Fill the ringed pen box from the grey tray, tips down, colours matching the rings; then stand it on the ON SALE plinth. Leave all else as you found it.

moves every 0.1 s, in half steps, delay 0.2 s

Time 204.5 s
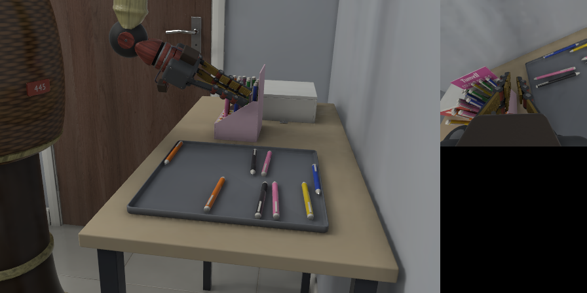C520 R515556485586551503476545414014e450417483

R528502458526534536500
R532502457525534535500
R535504455523534535500
R537506454523534535500
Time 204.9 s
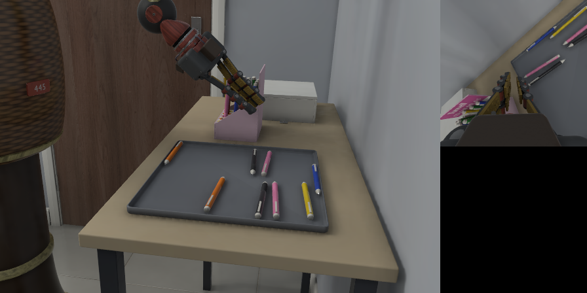C520 R521558476570572496445550433014e450406480

R539506453522536534500
R540508452520536535500
R538508456517534534500
R533506463515530528500
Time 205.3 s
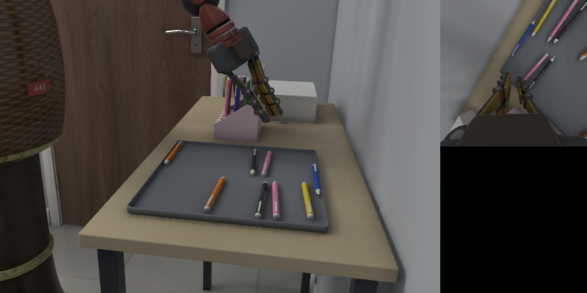C520 R531560466548587494419542459014e453404475

R525506469511524521500
R520506469507522519500
R524506467509524522500
R534510462510530528500
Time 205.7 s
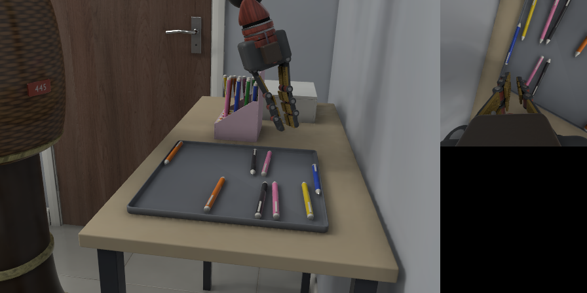C520 R537563460530595495406529479014e459408471

R543516457511536530500
R546520454509536531500
R541518456507530526500
R528514467503518514500
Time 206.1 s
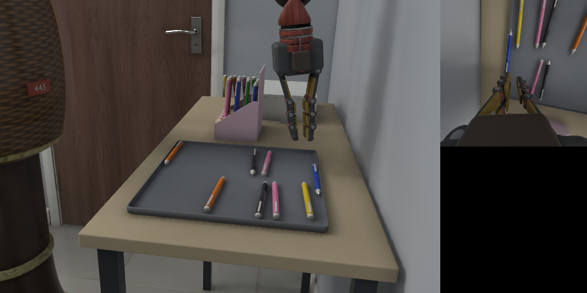C520 R547566451508600499400508505014e467423466

R515508481500508504500
R504500491
R500496496
R499498498500500500500
